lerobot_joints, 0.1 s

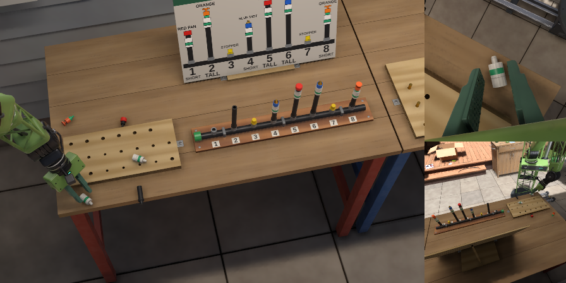R joints -13 43 119 -40 42 -23, 696 34 34, -16 -48 -86, -95 31 1, 32. Torso joints 641. Base. Camera 92 -615 1736, 47 18 -87, 33 -94 -1
{"j1.pos": -12.6, "j2.pos": 43.5, "j3.pos": 118.9, "j4.pos": -40.4, "j5.pos": 42.2, "j6.pos": -23.5, "grip.pos": 30, "t1.pos": 641.2, "forward.pos": 0.0, "left.pos": 0.0, "turn_left.pos": 0.0}

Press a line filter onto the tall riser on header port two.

{"j1.pos": -12.6, "j2.pos": 45.2, "j3.pos": 119.0, "j4.pos": -42.0, "j5.pos": 40.6, "j6.pos": -21.4, "grip.pos": 29, "t1.pos": 641.2, "forward.pos": 0.0, "left.pos": -0.1, "turn_left.pos": 0.0}
